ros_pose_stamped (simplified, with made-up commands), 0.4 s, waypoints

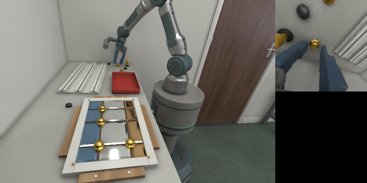R 423 -376 35, 24 -1 -97, 94 25 23, 40. Base. Camera 440 808 405, -17 -86 -48, -99 15 8
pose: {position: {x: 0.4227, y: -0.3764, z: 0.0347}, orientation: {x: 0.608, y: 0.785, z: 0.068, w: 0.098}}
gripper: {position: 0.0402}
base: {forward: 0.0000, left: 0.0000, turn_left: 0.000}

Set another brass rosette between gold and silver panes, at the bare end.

pose: {position: {x: 0.4169, y: -0.3776, z: 0.0171}, orientation: {x: 0.612, y: 0.782, z: 0.067, w: 0.098}}
gripper: {position: 0.0312}
base: {forward: 0.0001, left: 0.0000, turn_left: 0.000}
